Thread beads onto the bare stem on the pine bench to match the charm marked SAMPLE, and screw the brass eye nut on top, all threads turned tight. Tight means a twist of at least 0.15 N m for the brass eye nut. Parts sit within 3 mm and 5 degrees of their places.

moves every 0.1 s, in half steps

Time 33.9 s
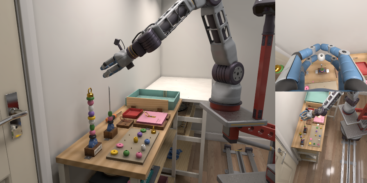C513 R463536500422555531537500593000t518492644i518506643m482517646r482483647e580451522

R506512498t500496501i500505502
R509524495t500500499i500499500m500489497r500510497
R512536495t500505498i500493498m500485495r500515495
R510542496i500493497
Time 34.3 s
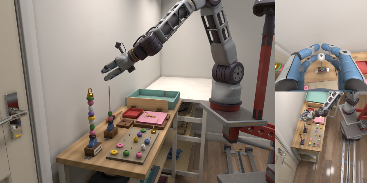C513 R465540499422555531537500593000t518491644i518507644m482517647r482482647e579451520

R507540496t500503499
R503540497t500499500i500501500m500490496r500510496
R500550500t500496502i500506502m500494498r500505498
R500566500
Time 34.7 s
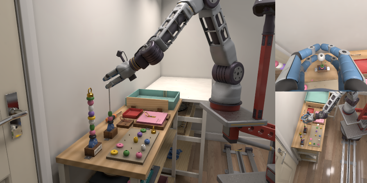C513 R466550498422555531537500593000t518491644i518507643m482517647r482482646e575454518

R500584500t500501500i500499500m500490496r500510497
R500592500t500505498i500493497m500485494r500515495
R500588500
R500572500m500486495
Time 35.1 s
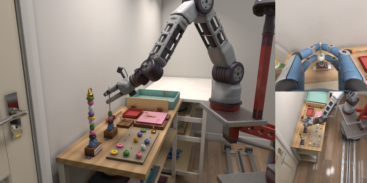C513 R466568499422555531537500593000t518492644i518506643m482517646r482482646e566462512

R500550500t500499501i500501501m500490497r500510497
R500530500t500496501i500506502m500495498r500505498
R500514500t500493502i500509503m500498499r500502499
R500504500501500501500t500488502i500514503m500504500r500497500
